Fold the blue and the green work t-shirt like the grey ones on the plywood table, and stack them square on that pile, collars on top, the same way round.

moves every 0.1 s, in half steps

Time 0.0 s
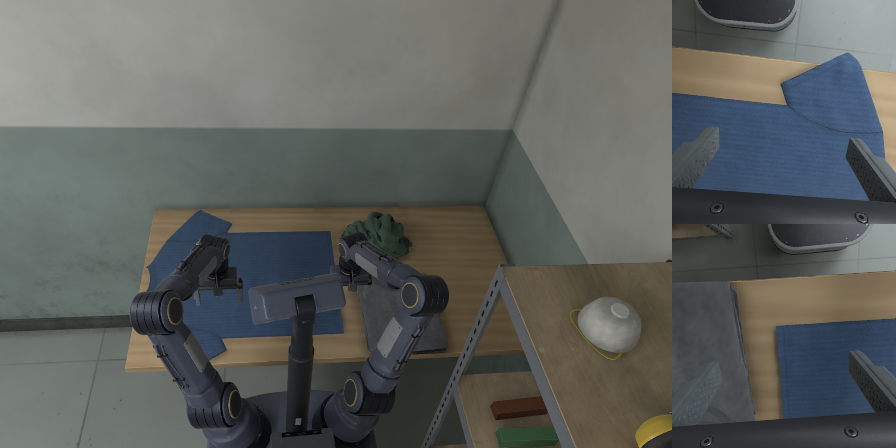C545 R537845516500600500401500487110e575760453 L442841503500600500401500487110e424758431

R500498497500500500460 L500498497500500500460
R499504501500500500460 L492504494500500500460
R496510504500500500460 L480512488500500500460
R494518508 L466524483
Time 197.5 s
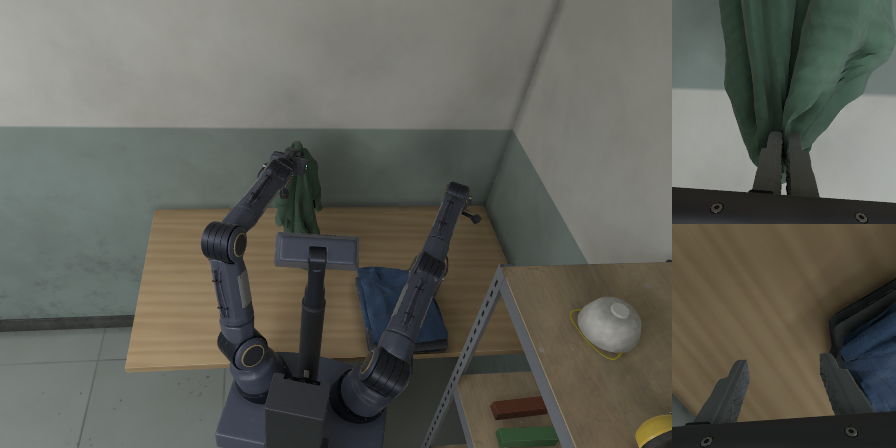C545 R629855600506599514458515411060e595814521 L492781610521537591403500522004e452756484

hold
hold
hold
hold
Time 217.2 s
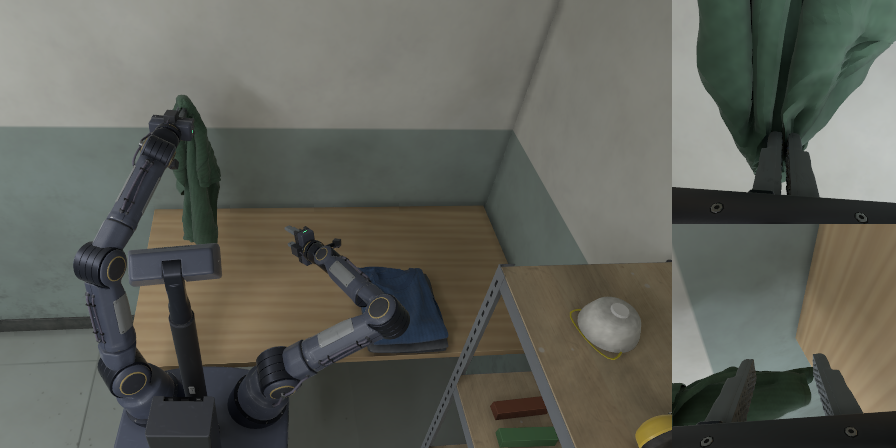C545 R489832567445537575521593470048e555785457 L410730587505511599400500505004e384755460

R520506486480530488500 L477502491
R520504486480530488500 L477502491
R519504488482526490500 L479502493
R519504488485522493500 L483502494500498500500
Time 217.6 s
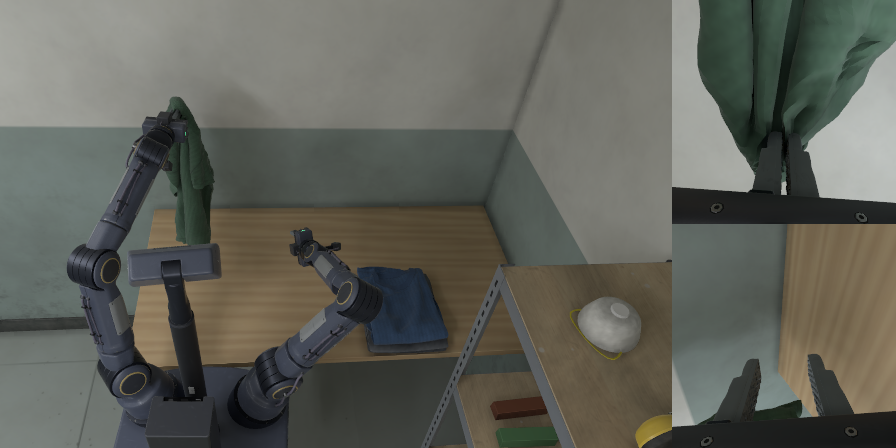C545 R494834565468553578520585451040e534766453 L405731586505511599400500505004e382755458

R519504488486520494500 L485502493
R519502488489520494500 L487502493
R514498489490518496500 L486502494
R516502487489518497500 L486500494
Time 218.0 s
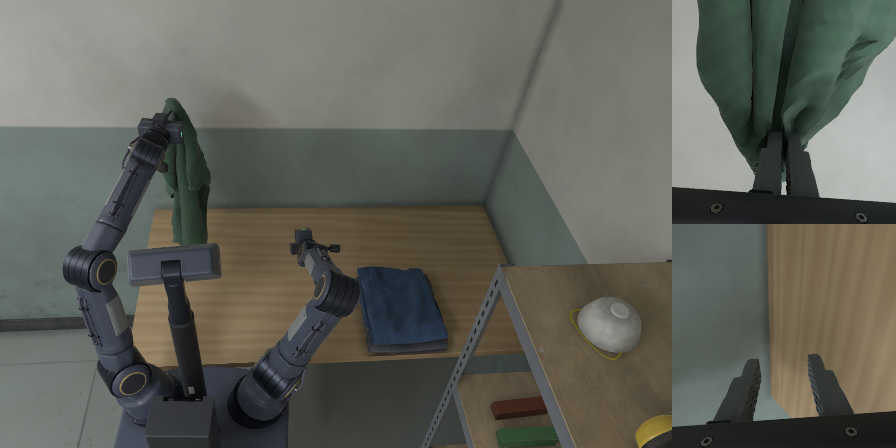C545 R497835563481561577515580441040e522760451 L403732585504511599400500504004e380755457

R521504488486522497500 L485502493
R527506485483528497500 L480504491500498500500
R533506482482532498500 L477506491
R536504482483532500500 L476504490499498499500
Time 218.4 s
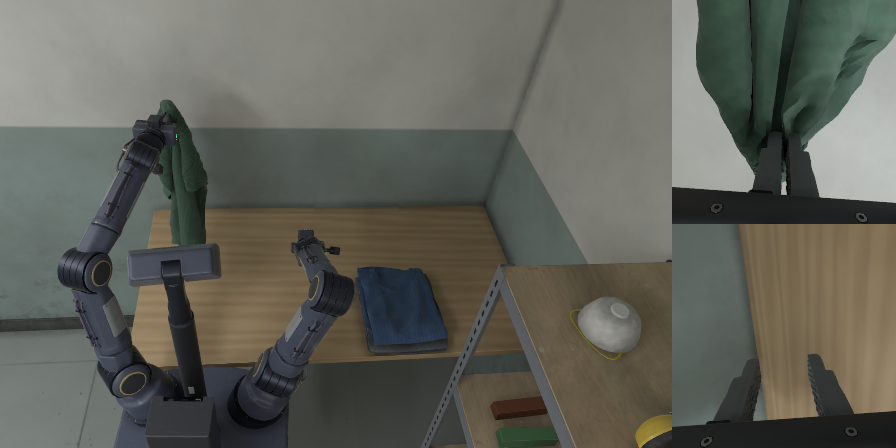C545 R503836560496570572504572430040e519759450 L399733584503511599400500503004e378755455

R534504481483534500500 L473506490
R534506478484534501500 L476508490500498500500
R534506478486534505500 L476508490500498500500
R537506478486532508500 L476508490500498500500
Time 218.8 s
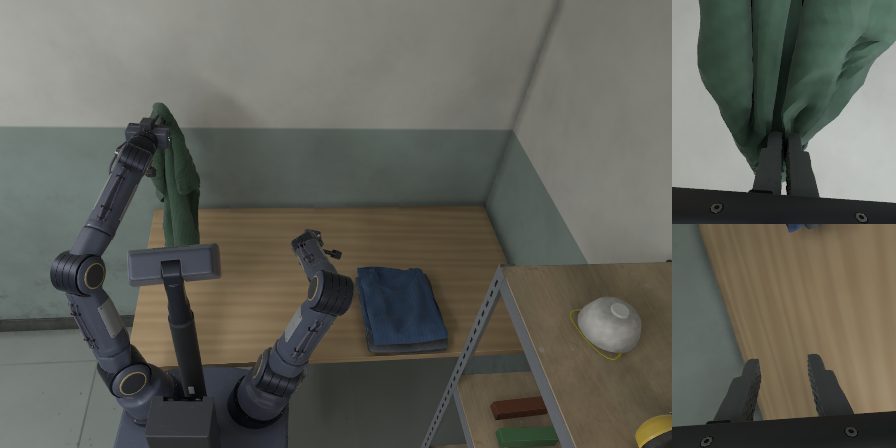C545 R510837557510577563488564424040e519759450 L394735583502512599400500502004e375755453

R536506476484532510500 L475510488500498500500
R536504476484532510500 L476512490497498500500
R534504475484532510500 L479512490
R536504476486532511500 L479514490497498500500
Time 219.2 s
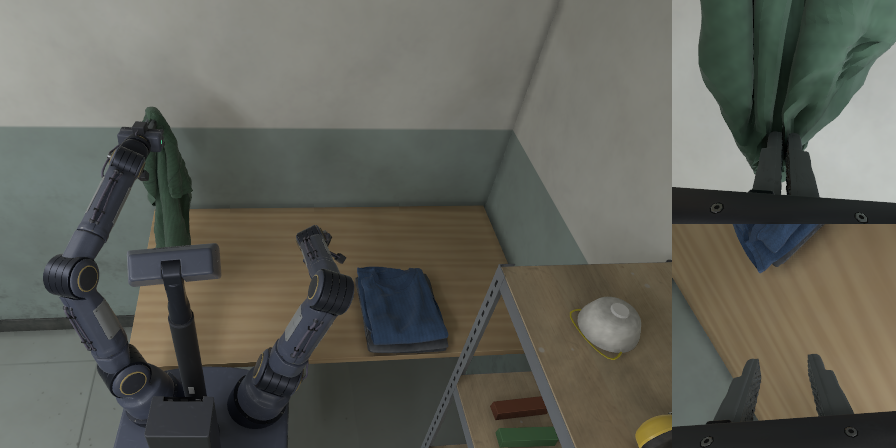C545 R517838552518584551465554423040e519759451 L389738581501514599400500501004e372755450

R534506475486530511500 L480514488
R534504475484530513500 L482514490497498500500
R533504476486530514500 L480514491
R533504476486528514500 L480516491497498500500
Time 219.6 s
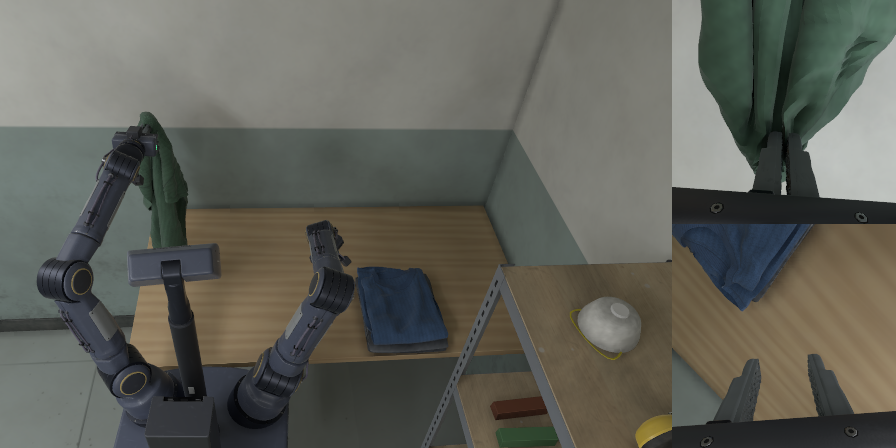C545 R525840547520591536443541428040e520759453 L385741579500515599400500500004e369756448

R534504475486528514500 L480516488497498500500
R534502475484530515500 L483516488497498500500
R534502475484530515500 L482518490497498500500
R534502475484528515500 L483518491497498500500
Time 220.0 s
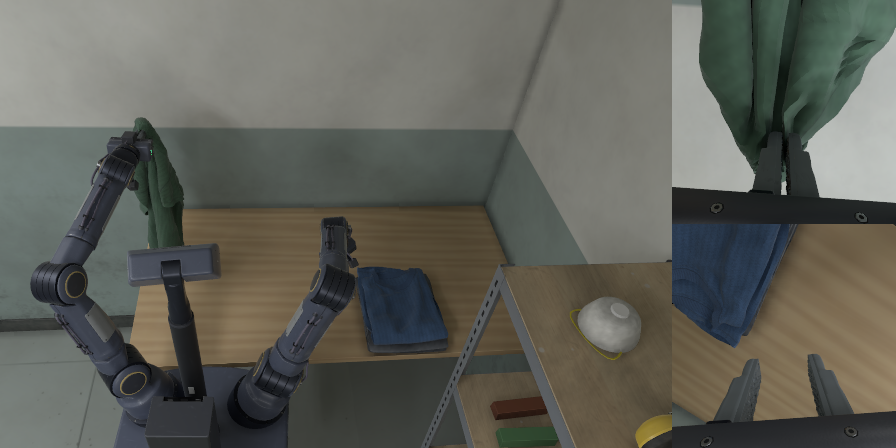C545 R533841542515597520423524441040e520760456 L381746578499518598400500499004e367756446

R534502475486528517500 L482518490497498500500
R536504474486530517500 L482516490497498500500
R531502475486528514500 L485516490497498500500
R529502478487524513500 L486514491497498500500
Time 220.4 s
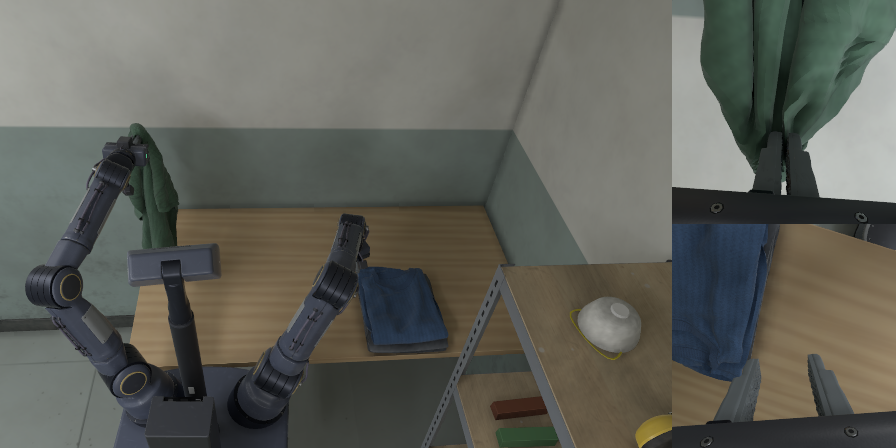C545 R541842537506600507410509457040e522761459 L377750576498520598400500498004e364757444

R524502482490520510500 L489512491
R519500485493516510500 L490510493499500499500
R511500489494510506500
L497500497
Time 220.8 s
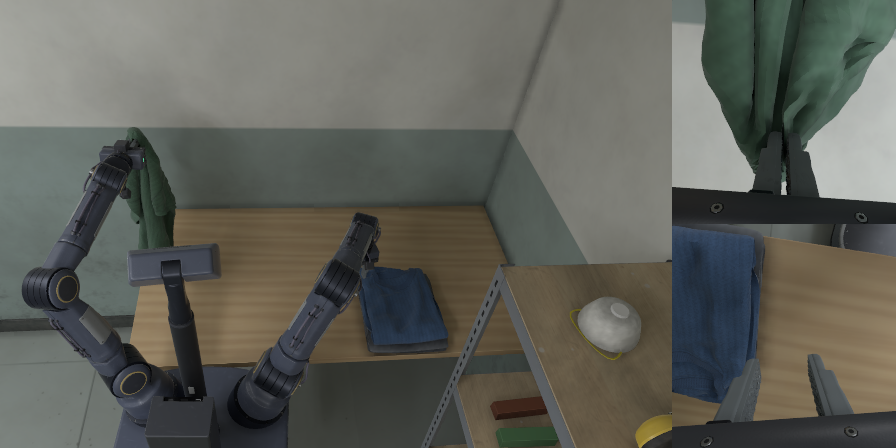C545 R545842534500600500405500468040e523762462 L375752575498522598400500497004e363757443

hold
hold
hold
hold
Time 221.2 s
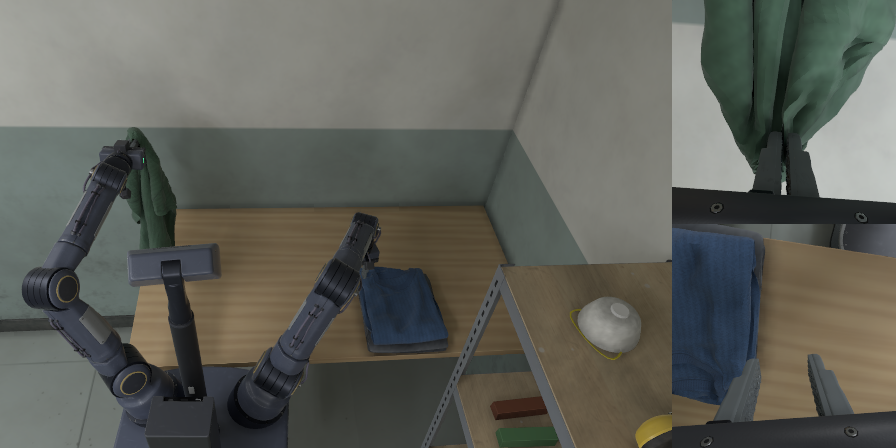C545 R545842534500600500405500468040e523762462 L375752575498522598400500497004e363757443

hold
hold
hold
hold
